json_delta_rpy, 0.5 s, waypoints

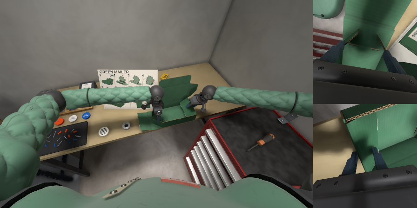R 661 -271 69, 20 32 -93, -22 94 27, 38. L 597 -22 84, 0 0 -100, 97 23 0, 98. Base. Head -2 52. Camera 137 -7 792, 61 -2 -79, -4 -100 0

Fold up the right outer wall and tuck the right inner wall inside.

{"right": {"position": {"x": 5.3, "y": -5.3, "z": -33.5}, "rotation": {"roll": -12.3, "pitch": -17.9, "yaw": -0.7}, "grip": 0.13}, "left": {"position": {"x": -1.0, "y": 0.2, "z": -7.1}, "rotation": {"roll": 0.2, "pitch": -0.2, "yaw": 0.1}}, "base": {"forward": 0.1, "left": 0.1, "turn_left": 0.0}}
